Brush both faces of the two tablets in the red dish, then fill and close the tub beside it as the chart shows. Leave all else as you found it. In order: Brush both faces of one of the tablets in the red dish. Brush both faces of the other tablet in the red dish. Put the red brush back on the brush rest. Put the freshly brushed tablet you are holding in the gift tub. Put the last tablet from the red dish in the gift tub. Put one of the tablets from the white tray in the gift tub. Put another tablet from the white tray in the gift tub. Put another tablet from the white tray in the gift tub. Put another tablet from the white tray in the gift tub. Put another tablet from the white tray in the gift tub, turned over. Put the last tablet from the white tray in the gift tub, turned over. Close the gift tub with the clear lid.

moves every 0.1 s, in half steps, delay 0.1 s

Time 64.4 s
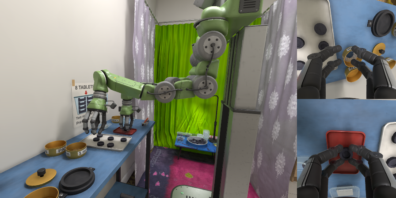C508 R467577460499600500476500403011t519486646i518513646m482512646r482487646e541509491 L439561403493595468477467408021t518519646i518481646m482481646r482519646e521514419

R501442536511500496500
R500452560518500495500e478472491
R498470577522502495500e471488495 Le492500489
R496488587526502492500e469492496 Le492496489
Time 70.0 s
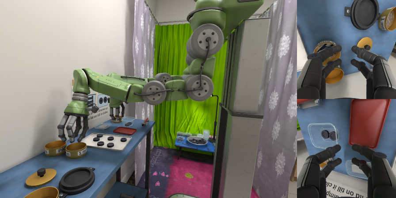C508 R450564471508594532476533409024t518480646i518520646m482520646r482480646e520502470 L424561380493594468477467408021t518519646i518481646m482481646r482519646e505514394

B512542500
B509534500
B506523500
B503512500
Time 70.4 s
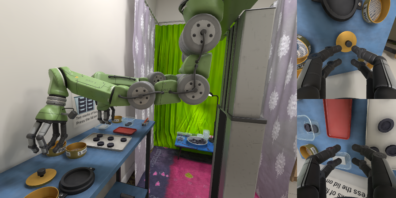C508 R440564452509594533477534409024t518480646i518520646m482520646r482480646e510502453 L413562361493595469477468408021t518519646i518481646m482481646r482519646e495514377

hold
hold
hold
hold
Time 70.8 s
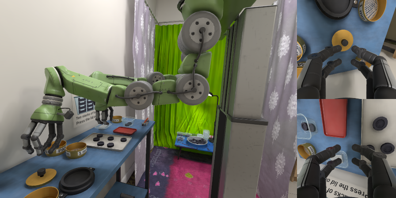C508 R439563451508594533477534409024t518480646i518520646m482520646r482480646e509502451 L413561360492594468477467408021t518519646i518481646m482481646r482519646e494514374

hold
hold
hold
hold
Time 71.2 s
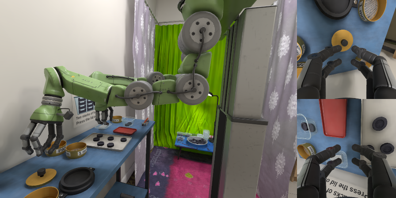C508 R439564450508594533477534409024t518480646i518520646m482520646r482480646e508502450 L412561359493595468477467408021t518519646i518481646m482481646r482519646e493514374

R506498501
R509498491495500502500
R516496477488500503500
R528496460480500506500
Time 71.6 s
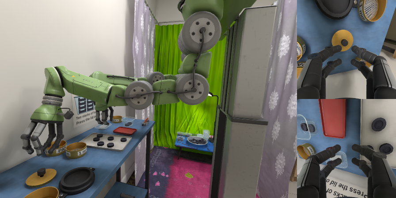C508 R439563450508595531476532408024t518480646i518520646m482520646r482480646e509502450 L412561360493595468477467408021t518519646i518481646m482481646r482519646e493514374

R539498448472500508500
R543506443467500509500
R539514446470500508500
R530518457476500504500
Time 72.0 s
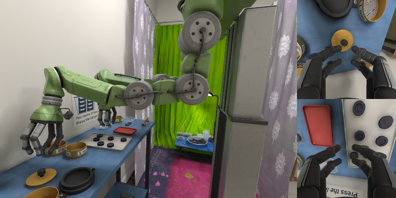C508 R446564438502599513475513404024t518480646i518520646m482520646r482480646e519506452 L412561359493595468477467408021t518519646i518481646m482481646r482519646e493514374

R518516471483500503500
R511508487
hold
hold
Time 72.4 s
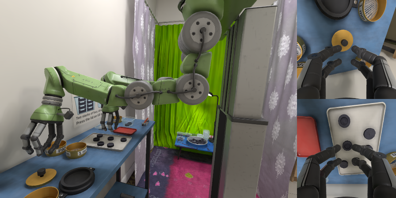C508 R450567431500600500475500403024t518480646i518520646m482520646r482480646e525509453 L412561359493595468477467408021t518519646i518481646m482481646r482519646e493514374

R502500501
hold
hold
R502510501
